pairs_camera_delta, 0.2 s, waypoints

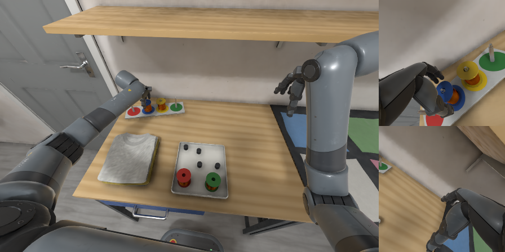R 325 -85 486, 0 66 75, 15 -74 65, 96, tips 17 -13 122, 29 106 123, 6 107 125, -18 107 121. L -249 -140 817, 0 66 75, 1 75 -66, 69, tips 17 -4 123, 28 -90 124, 6 -90 124, -13 -40 67. Base. Head 9 49. Camera 1401, 0 -66 -75

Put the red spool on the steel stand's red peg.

R: position x=+0 y=+0 z=+0 | L: position x=+6 y=-15 z=-35 rotation rx=+0.1 ry=-0.2 rz=-0.2 grip=+2 thumb thumb_x=+0 thumb_y=+1 thumb_z=+0 index index_x=+0 index_y=+0 index_z=+0 middle middle_x=+0 middle_y=+0 middle_z=+0 ring ring_x=+0 ring_y=+0 ring_z=-1 | base forward=+0 left=+0 turn_left=+0.0 | head pan=+0.1 tilt=+0.0
